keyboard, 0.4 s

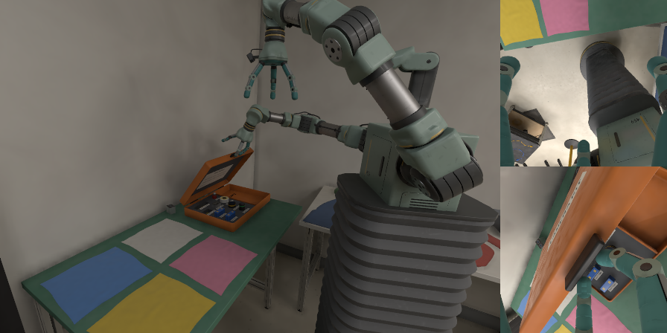R -64 282 1220, -40 89 22, 78 45 -43, 85, tips 0 -104 135, 20 13 147, -21 13 147. L 67 -14 760, 0 100 0, 15 0 99, 142, tips 0 82 147, 71 -41 147, -71 -41 147. Base. Camera 622, 1 28 96, 100 -4 0

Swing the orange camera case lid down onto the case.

R> a1 x2 L> a1
